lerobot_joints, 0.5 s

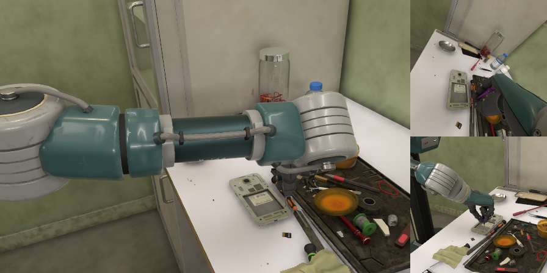R joints 80 46 -83 37 130 -74 -78, 663 -345 70, 2 13 -99, 47 87 12, 0, tips 14 42 124, 25 55 126, 6 53 125, -10 41 62, -21 40 56. Torso joints 587. Camera 398 -757 447, 26 83 -49, 94 -33 -8
{"j1.pos": 80.1, "j2.pos": 45.6, "j3.pos": -83.3, "j4.pos": 36.7, "j5.pos": 129.8, "j6.pos": -74.2, "j7.pos": -78.4, "grip.pos": 0, "thumb_x.pos": 14.5, "thumb_y.pos": 41.6, "thumb_z.pos": 123.9, "index_x.pos": 24.9, "index_y.pos": 55.2, "index_z.pos": 126.0, "middle_x.pos": 6.3, "middle_y.pos": 53.5, "middle_z.pos": 124.8, "ring_x.pos": -9.7, "ring_y.pos": 40.9, "ring_z.pos": 61.7, "little_x.pos": -21.5, "little_y.pos": 40.1, "little_z.pos": 55.5, "t1.pos": 587.2}

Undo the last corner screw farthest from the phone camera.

{"j1.pos": 80.7, "j2.pos": 47.3, "j3.pos": -83.2, "j4.pos": 40.6, "j5.pos": 129.2, "j6.pos": -73.0, "j7.pos": -75.9, "grip.pos": 0, "thumb_x.pos": 15.2, "thumb_y.pos": 45.0, "thumb_z.pos": 122.9, "index_x.pos": 23.2, "index_y.pos": 51.0, "index_z.pos": 124.5, "middle_x.pos": 6.4, "middle_y.pos": 53.8, "middle_z.pos": 125.0, "ring_x.pos": -9.7, "ring_y.pos": 41.0, "ring_z.pos": 61.7, "little_x.pos": -21.2, "little_y.pos": 40.1, "little_z.pos": 55.5, "t1.pos": 587.2}
